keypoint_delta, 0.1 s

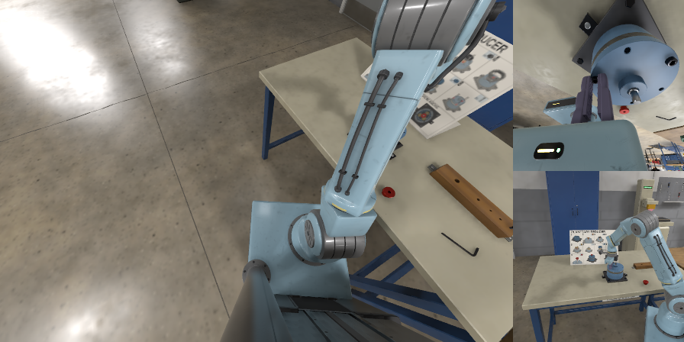R 432 468 437, 0 100 1, 99 0 -13, 9. Camera 1428, 0 90 43, 100 0 0

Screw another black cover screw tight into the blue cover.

R500500500490500501510500499
